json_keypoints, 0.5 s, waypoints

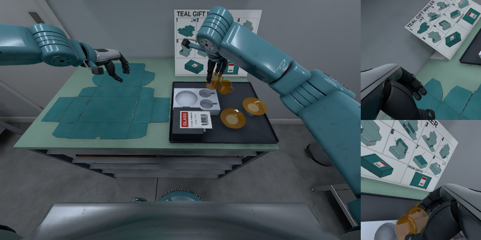R 594 -139 132, 0 0 -100, 76 -65 0, 48, tips 15 16 124, 21 79 125, 4 79 125. L 598 239 138, 19 -7 -98, -92 33 -21, 30, tips 15 -24 124, 21 -69 126, 4 -69 126. Base. Head 0 56. Camera 164 0 449, 56 0 -83, 0 -100 0
{"right": {"points": [593.6, -138.6, 251.9, 567.8, -116.6, 131.8, 619.4, -161.1, 131.9], "thumb": [15.0, 15.7, 124.5], "index": [21.0, 78.6, 125.2], "middle": [3.8, 79.0, 124.7]}, "left": {"points": [574.5, 247.0, 255.3, 574.6, 246.9, 132.7, 620.8, 230.2, 143.1], "thumb": [15.1, -24.1, 124.5], "index": [20.9, -69.5, 125.7], "middle": [4.4, -69.3, 125.7]}, "base": [0.0, 0.0, 0.000], "head": [0.001, 0.981]}

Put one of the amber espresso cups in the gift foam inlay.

{"right": {"points": [590.9, -115.3, 226.5, 575.7, -92.8, 106.6, 606.4, -136.7, 106.5], "thumb": [16.2, 28.3, 122.6], "index": [21.2, 69.5, 124.2], "middle": [4.0, 74.1, 123.7]}, "left": {"points": [574.5, 247.2, 255.3, 574.5, 247.0, 132.7, 620.8, 230.5, 143.0], "thumb": [15.3, -24.6, 124.8], "index": [20.9, -70.1, 125.2], "middle": [4.3, -69.9, 125.3]}, "head": [0.004, 0.978]}
